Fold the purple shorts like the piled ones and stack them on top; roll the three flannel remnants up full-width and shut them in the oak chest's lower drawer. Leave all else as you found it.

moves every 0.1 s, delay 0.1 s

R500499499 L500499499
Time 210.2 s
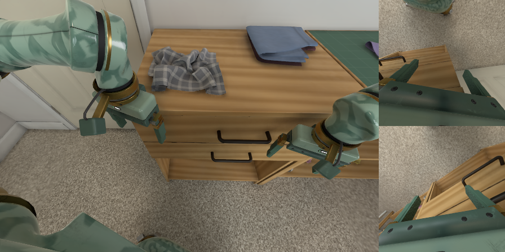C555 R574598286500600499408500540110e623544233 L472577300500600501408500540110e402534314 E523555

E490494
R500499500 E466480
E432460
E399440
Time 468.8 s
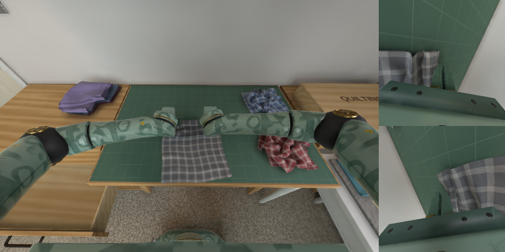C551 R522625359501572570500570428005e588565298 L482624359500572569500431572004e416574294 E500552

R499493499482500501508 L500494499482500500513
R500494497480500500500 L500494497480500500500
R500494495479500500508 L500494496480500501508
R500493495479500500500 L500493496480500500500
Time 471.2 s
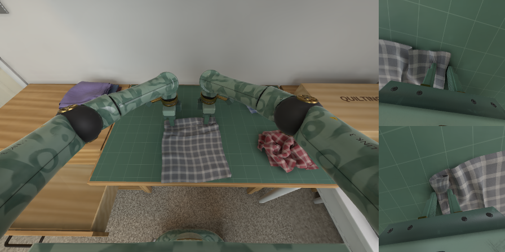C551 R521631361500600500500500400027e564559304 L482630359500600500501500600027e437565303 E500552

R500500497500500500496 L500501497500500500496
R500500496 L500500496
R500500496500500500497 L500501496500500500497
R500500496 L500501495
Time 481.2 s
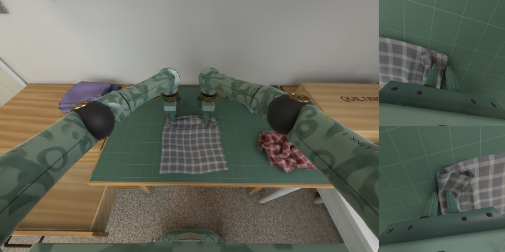C551 R521630364500600500499500400019e559559305 L483630365500600499501501600020e446563304 E500552

R500500496 L499500496500500500497
R500500496500500500497 L500500496
R500500497 L500500496500500500497
R500500498500500500497
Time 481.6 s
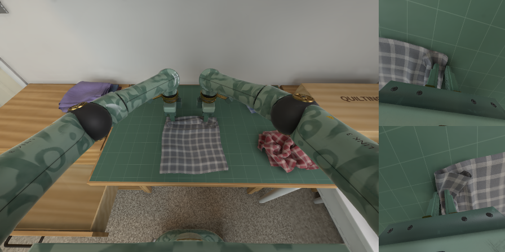C551 R521630362500600500499500400014e562559305 L483630363500600500501500600014e443564304 E500552

L500501499500500500497
R500500499500500500497
L500500499500500500497
R500500499500500500497
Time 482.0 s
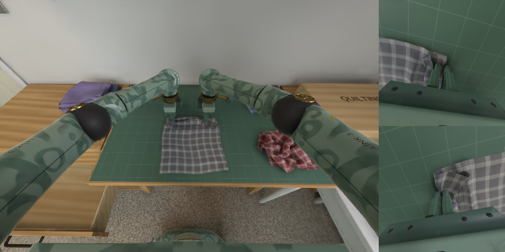C551 R521631362500600500499500400007e562559305 L483630363500600500501500600009e443564304 E500552

hold
L500501498
hold
hold
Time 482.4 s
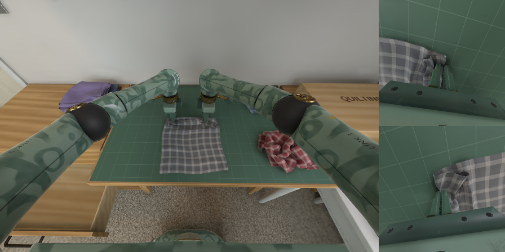C551 R521631362500600500499500400002e563559304 L483630363500600500501500600009e442564304 E500552

hold
L500501499500500500497
R500499499501500500500 L500500499501500500505
R500494498506500500500 L500496498506500500505
R500489497511500500500 L500491496511500500505
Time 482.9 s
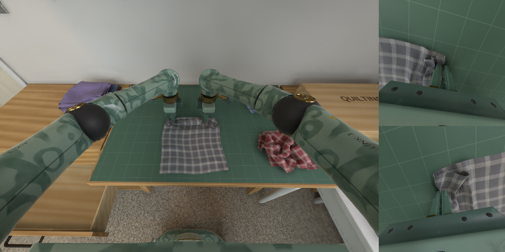C551 R521631362500600500499500400002e563559304 L483630363500600501501499600007e442564304 E500552

R501486496514500500500 L500488495513500500505e467498496
R500486495515500500500 L500487494514500499505
R500488493516500500500e527490497 L500488492516500499500
R500491489517500500500 L500491489518500500500
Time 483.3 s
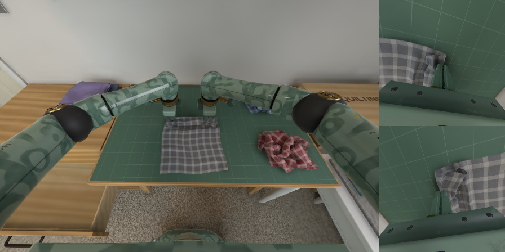C551 R521626361500598519500519402002e575557304 L483625361500598519501481598002e430564303 E500552

R500491487518500500500 L500492487519500500500
R500492488518500500500 L501492487517500500500
R500494492512500500500 L501494492511501500500
hold
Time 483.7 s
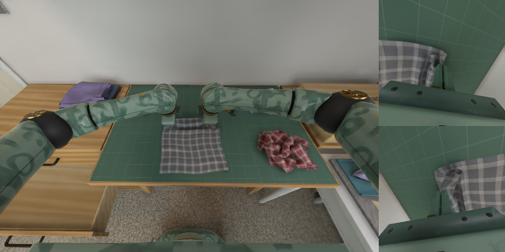C551 R521622356500590544499544410002e585555302 L483622357500590544500456590002e419566299 E500552

L500500500
hold
hold
hold
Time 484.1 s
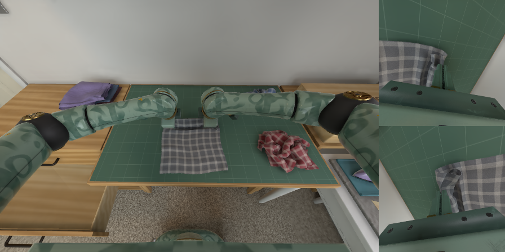C551 R521622355500588547499547412002e586555302 L483622356500588547501453588002e418567299 E500552

hold
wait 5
R500496496 L500495496
R500492493 L500492492
R500489491 L499490491
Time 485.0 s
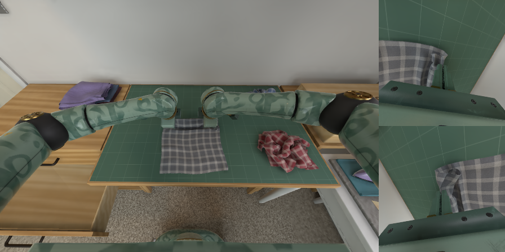C551 R521621355500588547500547412002e586555302 L483620355500588547501453588002e418566298 E500552

R499491490501500500500 L500491491501500500500
R500496489505500500500 L500496489505500500500
R500502488509500500500 L500502487509500500500
R500505487511500499500 L500505486511500500500
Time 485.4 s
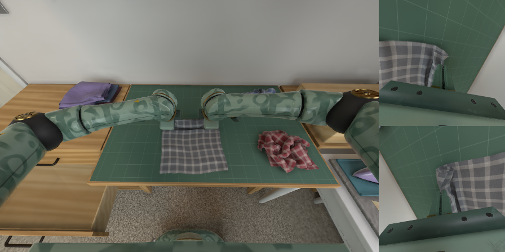C551 R521618351500586551499551414002e589553301 L483618351500586551501449586002e415566298 E500552

R500504487511500499500 L500504487511500500500
R500502492507500500500 L500502492507500500500
L500500497
R500500500501500500500
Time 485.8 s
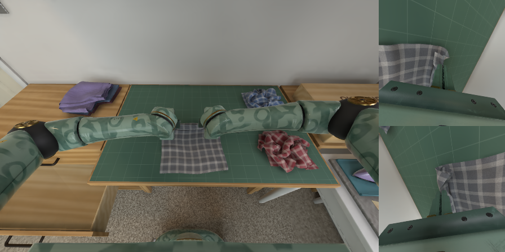C551 R521620347500579561500561421002e590557300 L483619347500579561501439579002e413570295 E500552

hold
hold
R500499499
R500500497501500500500 L500501498502500500500
R500503493505500500500 L500503493505500499500
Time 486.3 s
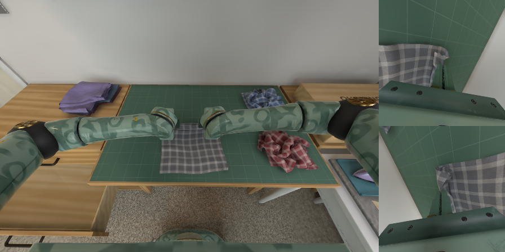C551 R521620347500579562500562421002e590557300 L483620347500579561501439579002e413570295 E500552

R500506489508500500500 L500505488508500499500
R500506488510500500500 L500506487510500500500
R501507489510500500500 L500507488510500500500
R501508491509500500500e498511497 L500508491508500500500
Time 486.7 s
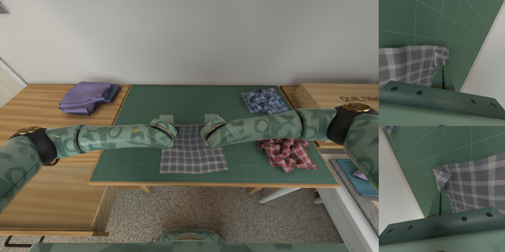C551 R521622343500573569500569427002e591561298 L483621344501572569501431572002e411574292 E500552

R500510493507500500500 L500509493508500500500
R500510494507500500500 L500510494507500500500
R500508494506500500500 L500508494506500500500
R500504496 L500504497
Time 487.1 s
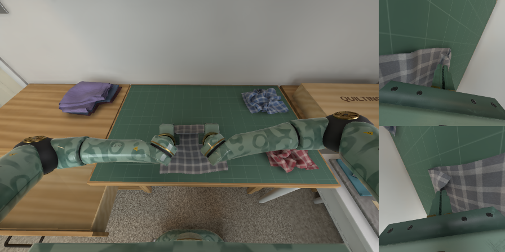C551 R521626340500564577500577436002e590566297 L483625340501564577500423564002e411579289 E500552

hold
L500500500
hold
R500500499500500500508 L500500499501500500510
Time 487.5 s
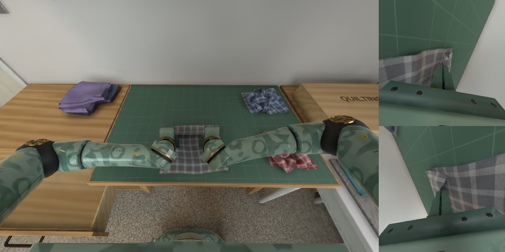C551 R521627339500562578500578438002e590568296 L483626340501562578501422562002e411580288 E500552

R500500498 L500500497501500500508
R500499495 L500499495500500500500e500499501
R500495491499500500500 L500495491498500500500
R500492488 L500491489
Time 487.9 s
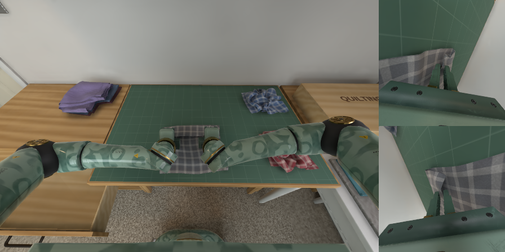C551 R521626338500562578500578438010e590568296 L483626338501562579501421562010e411580288 E500552

R500490487498500500500 L500490487498500500500
R500492489498500499500 L500492489498500500500
R500495495 L500495494
L500498498
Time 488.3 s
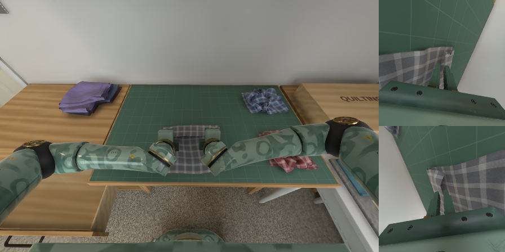C551 R521623333500564577500577436010e591568295 L482623334501564577501423564010e410580288 E500552

hold
hold
R500499499
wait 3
R502499506492500500506 L498498506492499500506
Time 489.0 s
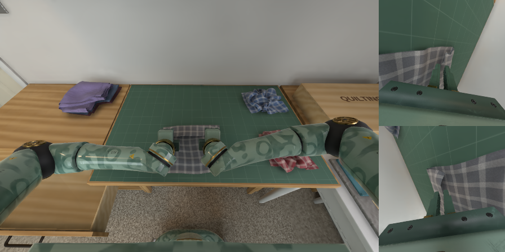C551 R521623333500564577500577436010e591568295 L483622334501564577501423564010e410580288 E500552

R504497512484500500512 L497496512484499500512
R504494515481501501500 L496495516481500500500
R504494514480500501506e502474508 L496495515481500500506
R504493513481500500500 L495494513481500500500
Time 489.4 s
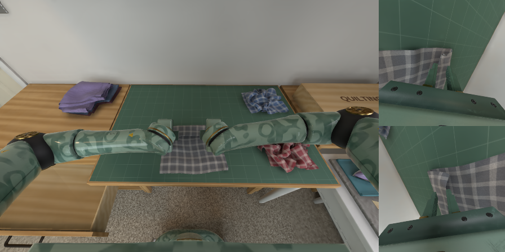C551 R522622337500579561500561421028e593562297 L481621339500579562500438579028e410575291 E500552

R504493513481500500506 L495493513481500500506
R504494513481500501500 L496494514481500500500
R504493513481500501506 L496493514481500500506
R504493513480500500500 L495493513481500501500
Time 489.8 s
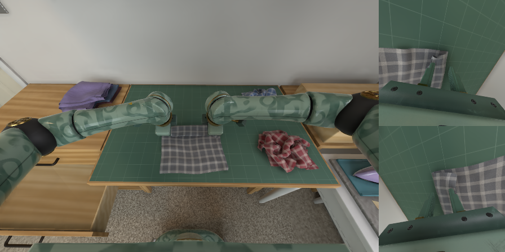C551 R525620343500593537499537407040e592553300 L480619344500593537500463593040e412568296 E500552

R503492512482500500500 L496493511482500500500
R502495507489500501500 L498495507488500500500
hold
hold
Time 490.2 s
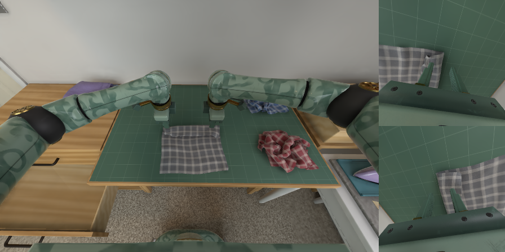C551 R526617347500598517500517402040e588550302 L478617348500599517501483599040e417562300 E500552

R500499499500500500500
hold
hold
R498505501495500500496 L501505500496500500496
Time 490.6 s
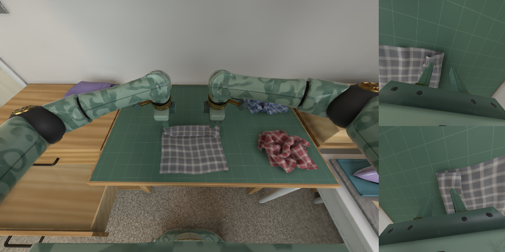C551 R526617348500599517500517401040e588550302 L478617348500599517501483599040e417562300 E500552

R497511502491500500500 L502511501491500500500
R496515504488500500497 L503515503488500500497
R497515505489500500500 L504515502489500500500
R498515502493500500500 L503515501493500500500
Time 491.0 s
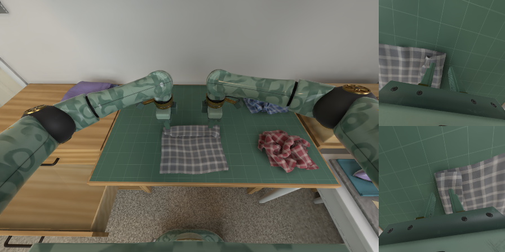C551 R525622349500600504499504400033e583552303 L479622349500600504501496600033e422563301 E500552

R499515500 L500515500
R500516499 L500515499
R500515500 L500514500
R500509500 L500509500
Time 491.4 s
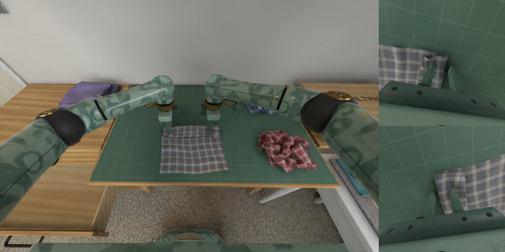C551 R524629349500600500499500400033e578556304 L480628349500600500501500600033e426566301 E500552

L500503500
hold
hold
R500500498500500500494 L500501498500500500494
R500500496500500500487 L500501497500500500487
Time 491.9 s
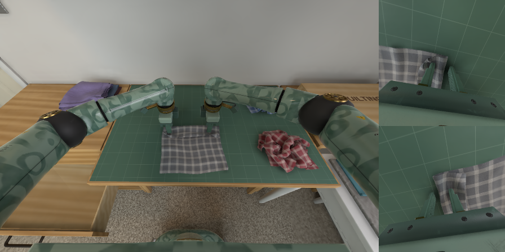C551 R524630349500600500499500400033e578558303 L480630349500600500501500600033e427567301 E500552

R500500496 L499501496
R500500497500500500492 L499501496501500500492
R500500496 L499501495
R500500495500500500496 L500502495500500500495
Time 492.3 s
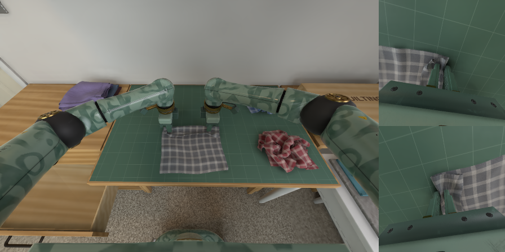C551 R524630348500600500500500400013e579558303 L480630348500600500501500600013e425567300 E500552

R500500495 L500502495
R500500496 L500502495
L500502496
hold
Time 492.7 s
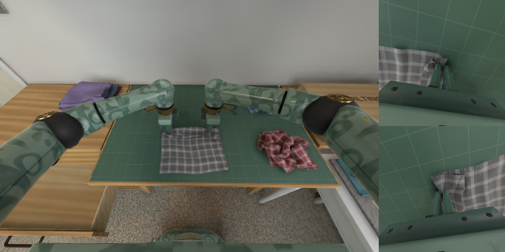C551 R524630346500600500499500400008e580558303 L480629347500600500501500600009e424567300 E500552

R500500499 L500502498500500500496
R500500499500500500495
L500503497
R501500499
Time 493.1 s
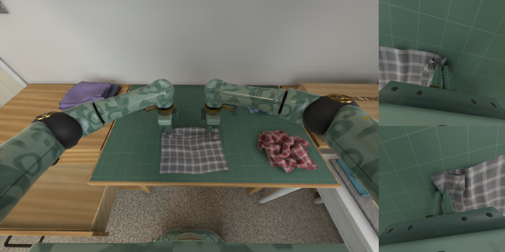C551 R524630346500600500499500400002e580558303 L480629347500600501501499600006e424567300 E500552

hold
hold
hold
R500494500502500500500 L500497498502500500500
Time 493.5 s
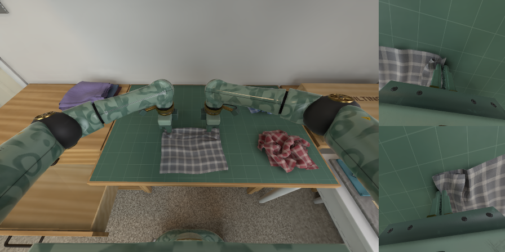C551 R524630346499600500499500400002e580558303 L480629346500600501501499600006e424567300 E500552

R500488500505500500500 L500491499504500500500
R500484500506500500500 L500487500505500501490
R501484499506500499500 L500485501506499501500
R500485497508500499500 L500485498509500500500
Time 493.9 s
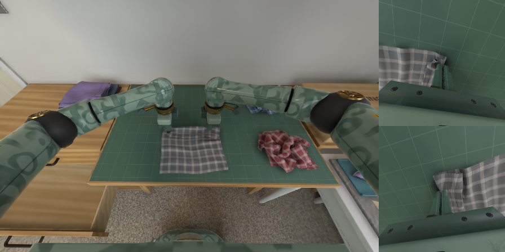C551 R524626346499600506500506400002e583555303 L480625346500600506501494600003e422566300 E500552

R500487493511500500500 L500487493511500500500
R500487491512500500500 L500488491511500500500
R501488491512500500500 L500489490512500500500
R500494489514500500500 L499493489514500500500
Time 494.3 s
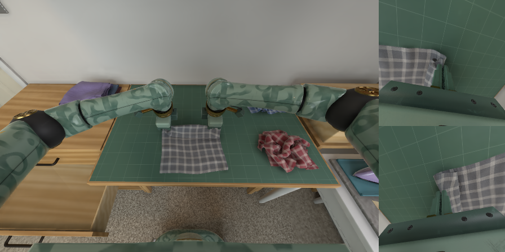C551 R524620344500598522500522402002e588552302 L480620344500598522501478598003e416565299 E500552

R500499486517500499500e511499496 L499498486516500500500
R500501484518500499500 L500501484517500500500
R500500486516500500500 L500500485517500500500
R500500491510500500500 L500500490511500500500
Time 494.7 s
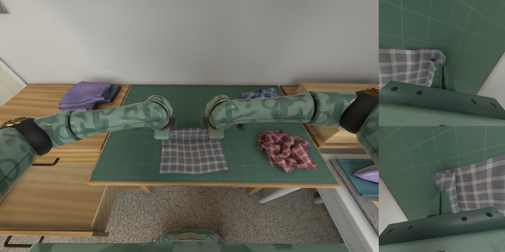C551 R524619338500590544500544410002e593552300 L480619338500590544501456590003e410567295 E500552

R500500496504500500500 Le498499499
hold
R500500500
hold
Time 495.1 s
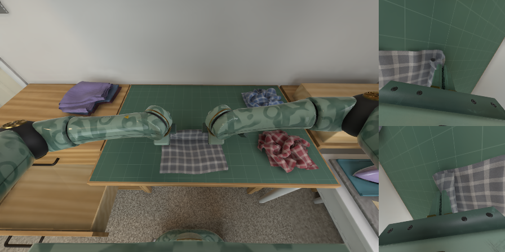C551 R524619336500587550500550413002e594553299 L480619337500587550500450587003e409568294 E500552

hold
R501502493507500499500 L500502493507500500500
R501505486514500499500 L500505485514500500500
R500506481517500500500 L500506480517500500500
R500505482517500500500 L500505481517500500500
